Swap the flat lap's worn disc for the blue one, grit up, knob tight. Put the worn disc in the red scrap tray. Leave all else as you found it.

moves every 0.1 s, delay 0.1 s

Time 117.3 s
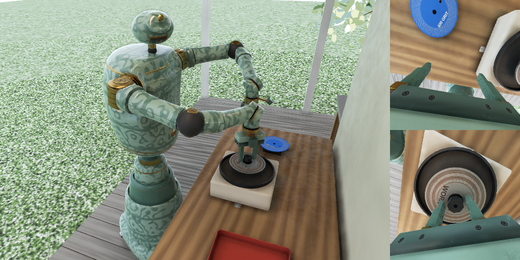C530 R556673489500600500598500521037e496608451 L567669553500600501463501407110e554590620

R500501500500500500463
hold
R499501500500496500500
R499501500500478500500
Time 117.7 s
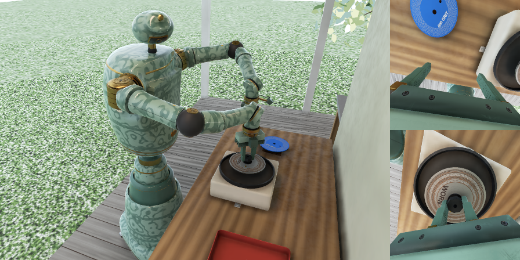C530 R556673489500600500597500523032e496608451 L567669553500600501463501407110e554590620

R499500500500458500500
R500500501500449500500
R500500501501448499500
R500500501501448499500
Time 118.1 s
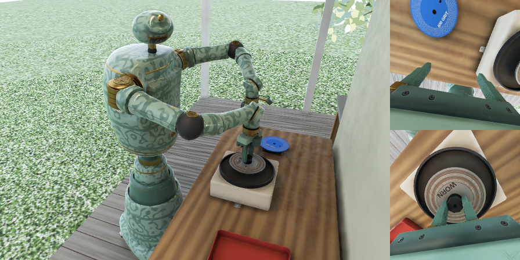C530 R556674488500600500560500580032e495612451 L567669553500600501463501407110e554590620

R501500501500448499500e498513501
R501500501501447499500
R501500501501447499500
R501500502501448499500
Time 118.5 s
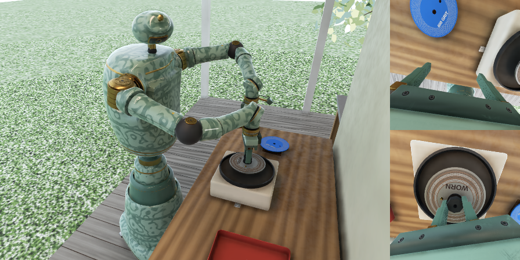C530 R556674488499600499486500599032e495617451 L567669553500600501463501407110e554590620

R501500502501448499500
R501500503501447499500
R501500503501447499500
R501500503501447499500
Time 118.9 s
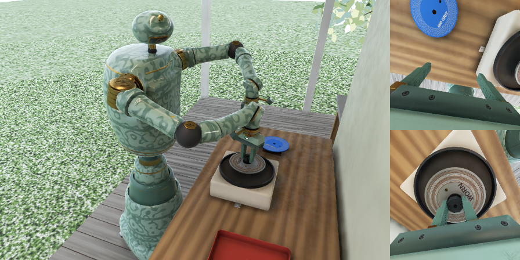C530 R556674488499600499421500561032e494620452 L567669553500600501463501407110e554590620

R501499503501447499500
R501499503501448499500
R500499504501448499500
R500499504501448499500
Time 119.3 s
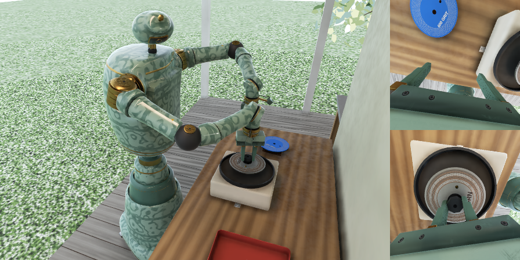C530 R556674488500600499401499487032e494624453 L568669553500600501463501407110e554591620

R500499504501447499500
R500499503501447499500e498512504
R499499503501447499500
R499499503501447499500
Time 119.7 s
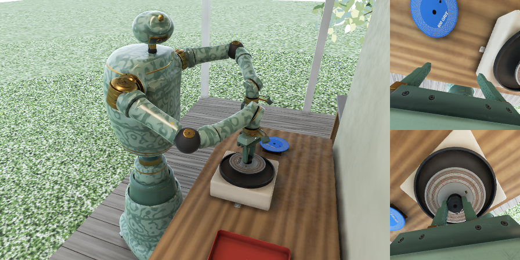C530 R556674488500600499440499420032e493628455 L568669553500600501463501407110e554591620

R499499503501448500500
R499499502501448500500
R499499502501448499500
R499499502501447500500
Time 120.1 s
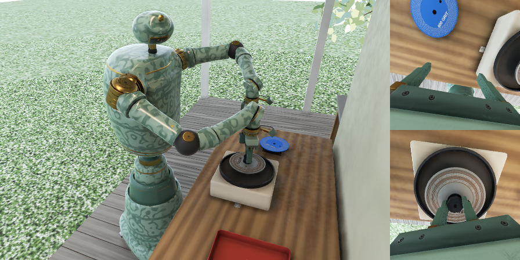C530 R556674488500600499513499401032e493631457 L568669554500600501463501407110e554591620

R499499501501448500500
R499499501501448499500e498509506
R499499500501451500500
R499499500501469500500
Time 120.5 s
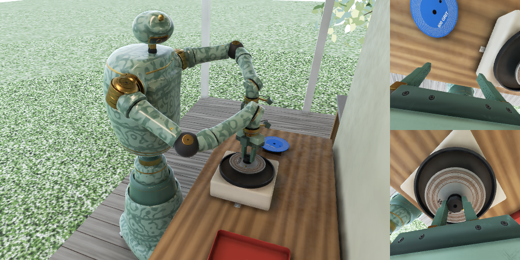C530 R556674489500600500579500438032e492635459 L568669553500600501463501407110e554590620

hold
hold
R499499500501500500500
R499499500501500500516
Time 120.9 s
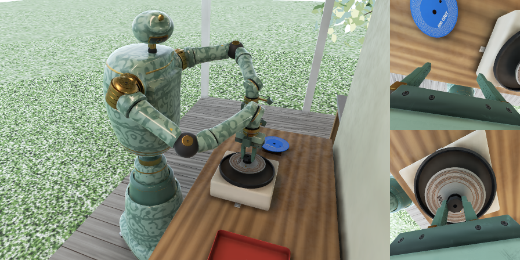C530 R556674489500600500584500446032e492635459 L568669553500600501463501407110e554590620

hold
hold
R500501500500500500500
R500501500500504500500
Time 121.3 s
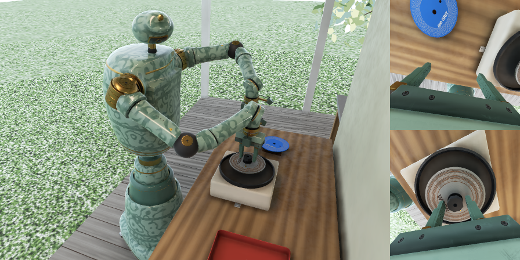C530 R556673489500600500584500446048e492635459 L567669553500600501463501407110e554590620

R499501500500522500500
R499501500500541500500
R500501500500551500500
R500501500500552501500
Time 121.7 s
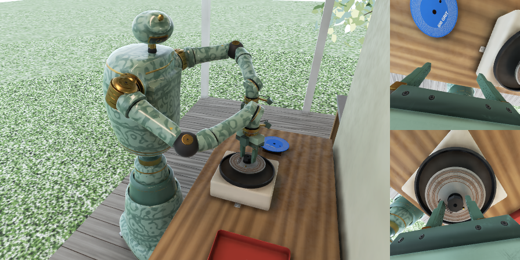C530 R556673489500600500547500412048e492633457 L567669553500600501463501407110e554590620

R499501500501553501500e501494496
R499500501501552500500
R499501501500553500500
R500501500500553501500
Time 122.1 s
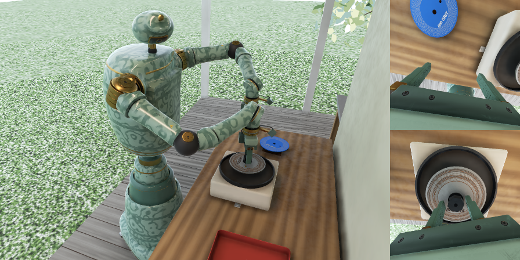C530 R556673489500600500470500404048e493630456 L567669553500600501463501407110e554590620

R500501500500552501500
R499500500500552500500
R499500500500552500500
R499500500501553501500
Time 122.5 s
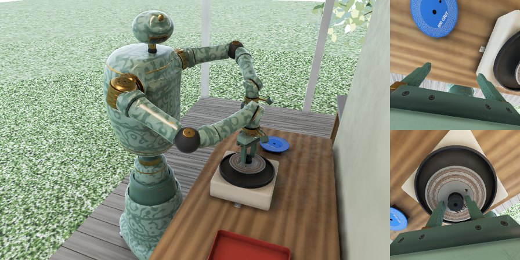C530 R556673489500600499412500453048e493626454 L567669553500600501463501407110e554590620

R499501500501553501500
R500501500500552500500
R500501501500552500500e501494498
R499501501500552501500
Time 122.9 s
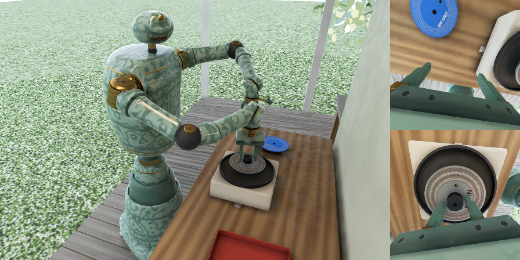C530 R556673489500600500404501530048e494622452 L567669553500600501463501407110e554591620

R499501500500552501500
R499500500500552501500
R499500500501553500500
R499501500501552500500
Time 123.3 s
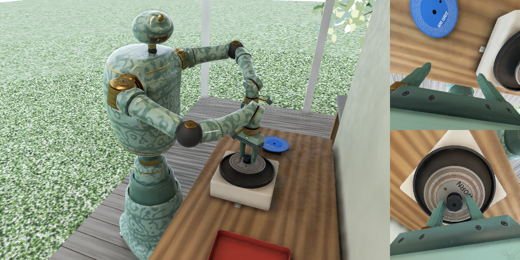C530 R556673489500600500454500589048e494618451 L568669553500600501463501407110e554591620

R499501500500552501500
R500501500500553501500
R500500501500553500500
R499501501500549500500
